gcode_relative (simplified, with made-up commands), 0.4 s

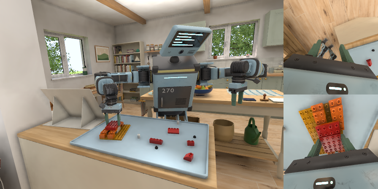R 462 -418 62, 1 0 -100, -12 -99 0, 63. L 408 321 152, 1 1 -100, 57 -82 0, 60. Base. Camera 1280 -173 407, -98 -8 -21, -7 100 -5

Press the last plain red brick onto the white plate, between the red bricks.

T1 G91 G1 X0.1 Y0.1 Z-5.6 A0.0 B0.0 C0.0 S52.8
